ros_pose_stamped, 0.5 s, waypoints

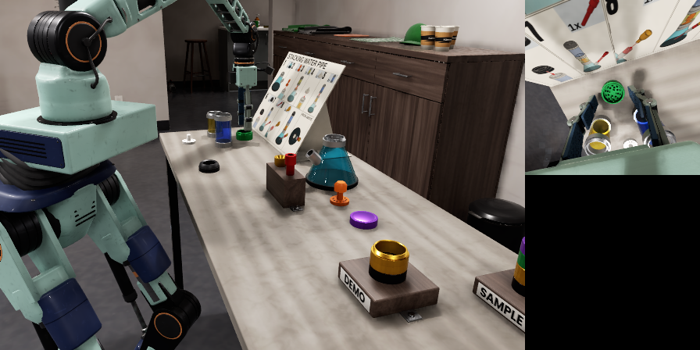R 102 642 838, 1 0 -100, 62 -79 0, 70. Base. Camera 702 -670 1192, -35 87 -35, 92 38 1
pose: {position: {x: 0.1020, y: 0.6421, z: 0.8384}, orientation: {x: 0.945, y: 0.326, z: 0.003, w: 0.001}}
gripper: {position: 0.0697}
base: {forward: 0.0000, left: 0.0000, turn_left: 0.000}

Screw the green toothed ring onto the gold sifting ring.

pose: {position: {x: 0.1004, y: 0.6399, z: 0.8082}, orientation: {x: 0.945, y: 0.326, z: 0.003, w: 0.002}}
gripper: {position: 0.0657}
base: {forward: -0.0005, left: -0.0001, turn_left: 0.000}
